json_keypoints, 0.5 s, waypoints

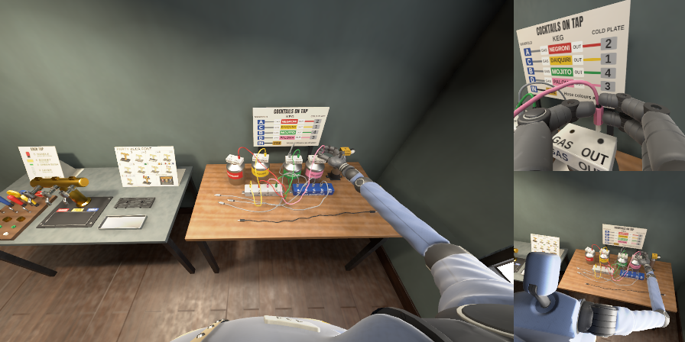R 1025 -524 276, 95 32 2, 32 -95 -7, 6, tips 0 -17 158, 15 7 162, -15 15 161. Base. Camera 139 -16 971, 72 -5 -70, -8 -100 -1
{"arm": {"points": [911.7, -561.9, 274.4, 1021.3, -511.5, 277.1, 1029.5, -535.7, 275.5], "thumb": [0.0, -17.0, 158.4], "index": [15.2, 7.2, 161.7], "middle": [-15.2, 15.0, 160.8]}, "base": [0.0, 0.0, 0.000]}

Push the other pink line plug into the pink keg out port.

{"arm": {"points": [908.7, -565.9, 266.6, 1019.2, -518.0, 269.5, 1025.6, -536.9, 268.8], "thumb": [0.0, -4.0, 151.4], "index": [15.2, -5.2, 154.1], "middle": [-15.2, 3.7, 155.3]}}
